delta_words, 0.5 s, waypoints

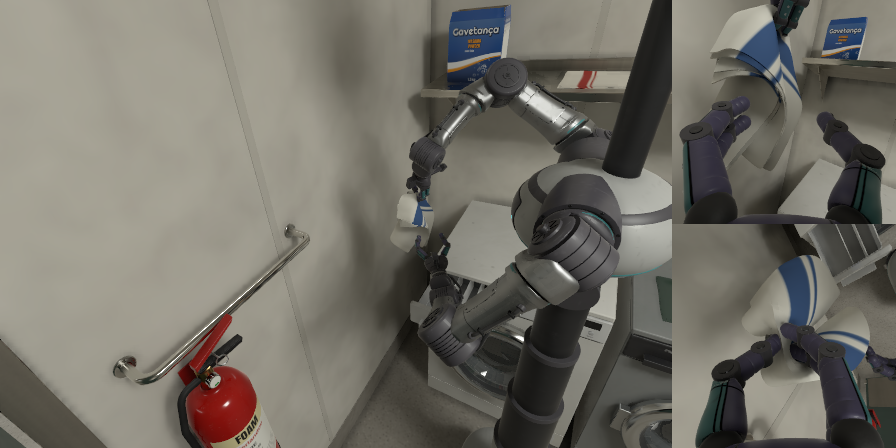R 160 483 845, -3 87 50, 44 46 -77, 0, tips 0 -6 95, 8 3 97, -8 6 94. L 178 577 768, -1 -40 92, 99 -12 -4, 46, tips 0 29 96, 8 -28 97, -8 -28 97. Camera 1803, -7 54 84, 99 13 0

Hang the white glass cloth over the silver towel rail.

R right 0t500529473i500472478m500479487 L left 2 up 24 away 63 open 1t500500501i500500500m500500500
